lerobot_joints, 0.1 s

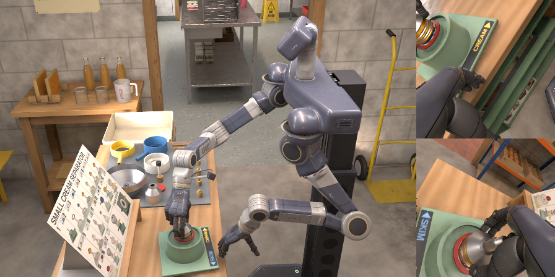R joints -13 59 -60 62 57 -61 -13, 461 216 121, -2 1 -100, 26 97 0, 54, tips 15 12 125, 24 81 125, 6 80 125, -10 40 64, -21 39 58. L joints -40 -39 47 126 37 -75 -21, 264 256 38, -23 7 -97, -89 39 23, 96, tips 15 12 123, 21 -106 124, 4 -106 125, -13 -107 122, -28 -104 102. Torso joints 619. Base. Camera 380 1322 1093, -1 -87 -49, -100 2 -2
{"right_j1.pos": -12.8, "right_j2.pos": 58.8, "right_j3.pos": -60.2, "right_j4.pos": 62.1, "right_j5.pos": 57.2, "right_j6.pos": -61.4, "right_j7.pos": -12.8, "right_grip.pos": 56, "right_thumb_x.pos": 15.1, "right_thumb_y.pos": 11.6, "right_thumb_z.pos": 124.6, "right_index_x.pos": 23.7, "right_index_y.pos": 80.7, "right_index_z.pos": 125.5, "right_middle_x.pos": 6.1, "right_middle_y.pos": 80.3, "right_middle_z.pos": 125.1, "right_ring_x.pos": -10.2, "right_ring_y.pos": 40.4, "right_ring_z.pos": 63.7, "right_little_x.pos": -21.5, "right_little_y.pos": 39.3, "right_little_z.pos": 57.8, "left_j1.pos": -40.0, "left_j2.pos": -38.7, "left_j3.pos": 47.2, "left_j4.pos": 125.9, "left_j5.pos": 37.2, "left_j6.pos": -74.9, "left_j7.pos": -20.6, "left_grip.pos": 100, "left_thumb_x.pos": 15.0, "left_thumb_y.pos": 12.1, "left_thumb_z.pos": 123.1, "left_index_x.pos": 21.1, "left_index_y.pos": -105.7, "left_index_z.pos": 124.2, "left_middle_x.pos": 4.0, "left_middle_y.pos": -106.2, "left_middle_z.pos": 125.3, "left_ring_x.pos": -12.5, "left_ring_y.pos": -106.9, "left_ring_z.pos": 121.6, "left_little_x.pos": -28.1, "left_little_y.pos": -104.4, "left_little_z.pos": 102.2, "t1.pos": 619.3, "forward.pos": 0.0, "left.pos": 0.0, "turn_left.pos": 0.0}

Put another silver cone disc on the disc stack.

{"right_j1.pos": -12.8, "right_j2.pos": 58.8, "right_j3.pos": -60.2, "right_j4.pos": 62.1, "right_j5.pos": 57.2, "right_j6.pos": -61.4, "right_j7.pos": -12.8, "right_grip.pos": 56, "right_thumb_x.pos": 15.1, "right_thumb_y.pos": 11.1, "right_thumb_z.pos": 124.6, "right_index_x.pos": 23.7, "right_index_y.pos": 81.5, "right_index_z.pos": 125.5, "right_middle_x.pos": 6.0, "right_middle_y.pos": 81.3, "right_middle_z.pos": 125.6, "right_ring_x.pos": -10.3, "right_ring_y.pos": 40.6, "right_ring_z.pos": 64.2, "right_little_x.pos": -21.2, "right_little_y.pos": 39.3, "right_little_z.pos": 57.6, "left_j1.pos": -40.0, "left_j2.pos": -38.7, "left_j3.pos": 47.2, "left_j4.pos": 125.9, "left_j5.pos": 37.2, "left_j6.pos": -74.9, "left_j7.pos": -20.6, "left_grip.pos": 100, "left_thumb_x.pos": 15.0, "left_thumb_y.pos": 12.1, "left_thumb_z.pos": 123.1, "left_index_x.pos": 21.1, "left_index_y.pos": -105.7, "left_index_z.pos": 124.2, "left_middle_x.pos": 4.0, "left_middle_y.pos": -106.2, "left_middle_z.pos": 125.3, "left_ring_x.pos": -12.5, "left_ring_y.pos": -106.9, "left_ring_z.pos": 121.6, "left_little_x.pos": -28.1, "left_little_y.pos": -104.4, "left_little_z.pos": 102.2, "t1.pos": 619.3, "forward.pos": 0.0, "left.pos": -0.1, "turn_left.pos": 0.0}
